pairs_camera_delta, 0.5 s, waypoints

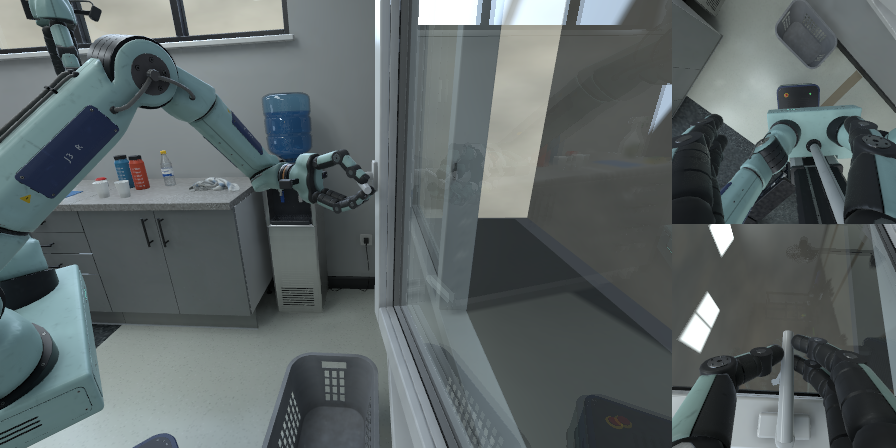R 51 -82 661, 82 16 -55, 6 93 37, 6, tips 0 -11 173, 15 18 179, -15 17 180. L -577 -309 715, 5 93 36, 63 25 -73, 152, tips 0 92 177, 15 -91 178, -15 -91 178. Camera 1338, -4 -93 -36

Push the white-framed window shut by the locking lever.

R: position x=+126 y=-4 z=+2 rotation rx=+0.4 ry=+7.6 rz=+3.1 grip=-6 thumb thumb_x=+0 thumb_y=+22 thumb_z=-11 index index_x=+0 index_y=-24 index_z=-11 middle middle_x=+0 middle_y=-23 middle_z=-11 | L: position x=+1 y=+0 z=-1 rotation rx=+0.0 ry=+0.0 rz=+0.1
